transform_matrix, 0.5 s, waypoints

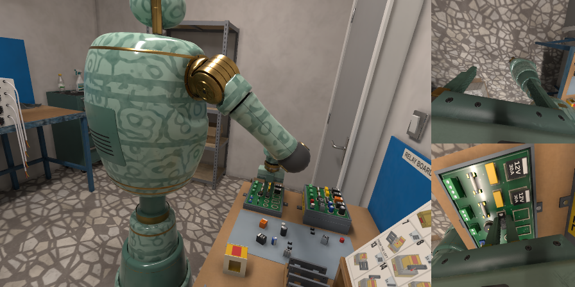R 415 -274 35, 1 0 -100, 35 -94 1, 13. L 363 437 439, 0 -1 -100, 0 -100 1, 110. Base. Camera -448 -634 554, 74 59 -32, 64 -77 7
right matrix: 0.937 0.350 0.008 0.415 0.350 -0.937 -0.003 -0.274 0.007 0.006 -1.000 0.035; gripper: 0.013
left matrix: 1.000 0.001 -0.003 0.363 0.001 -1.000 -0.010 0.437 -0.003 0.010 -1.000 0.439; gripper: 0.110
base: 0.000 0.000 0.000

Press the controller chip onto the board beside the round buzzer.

right matrix: 0.934 0.358 0.005 0.416 0.358 -0.934 -0.002 -0.274 0.004 0.004 -1.000 0.039; gripper: 0.000
left matrix: 1.000 0.001 -0.004 0.365 0.001 -1.000 -0.009 0.436 -0.004 0.009 -1.000 0.439
